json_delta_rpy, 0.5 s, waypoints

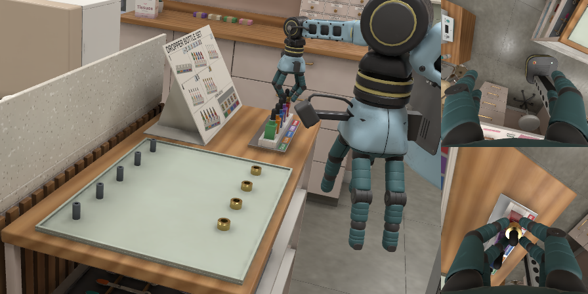R 210 -739 957, 0 0 -100, -98 -18 0, 14, tips 18 -15 131, 19 15 131, -19 15 131, -19 -15 132. L 357 403 1162, 0 0 -100, 0 -100 0, 112, tips 19 66 131, 19 -66 131, -19 -66 131, -19 66 131. Base. Camera 585 973 1459, -10 -92 -38, -99 6 10

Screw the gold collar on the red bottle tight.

{"right": {"position": {"x": -0.7, "y": -0.1, "z": 0.1}, "rotation": {"roll": 0.0, "pitch": 0.1, "yaw": 79.2}, "grip": 0.13, "thumb": {"thumb_x": 0.1, "thumb_y": -0.6, "thumb_z": 0.0}, "index": {"index_x": 0.0, "index_y": 0.1, "index_z": 0.0}, "middle": {"middle_x": 0.0, "middle_y": 0.8, "middle_z": 0.4}, "ring": {"ring_x": 0.0, "ring_y": -0.6, "ring_z": 0.1}}, "left": {"position": {"x": 0.0, "y": -0.3, "z": 0.2}, "rotation": {"roll": 0.0, "pitch": -0.1, "yaw": 0.0}}, "base": {"forward": 0.0, "left": 0.1, "turn_left": 0.0}}
